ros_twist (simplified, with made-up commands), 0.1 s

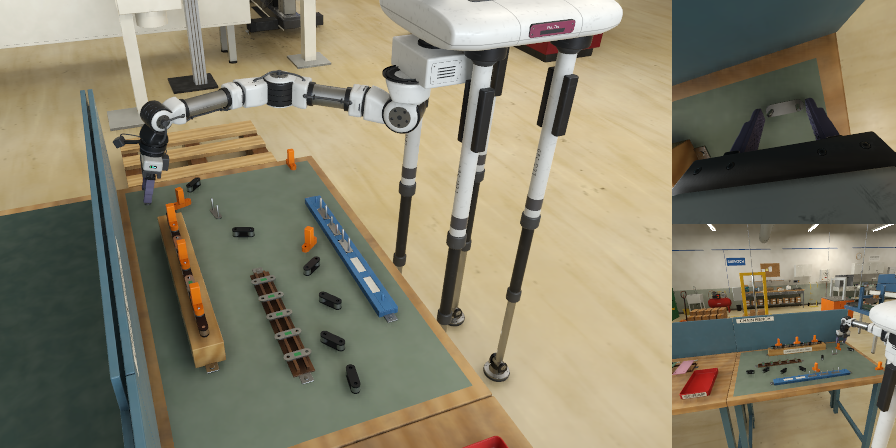R 948 -126 885, 27 -1 -96, -6 -100 0, 58. Base. Camera 990 1348 1738, -31 -76 -57, -93 37 1

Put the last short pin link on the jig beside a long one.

twist: {linear: {x: -0.002, y: -0.001, z: -0.008}, angular: {x: 0.00, y: 0.00, z: 0.00}}
gripper: {position: 0.058}
cmd_vel: {linear: {x: 0.000, y: 0.000}, angular: {z: 0.00}}
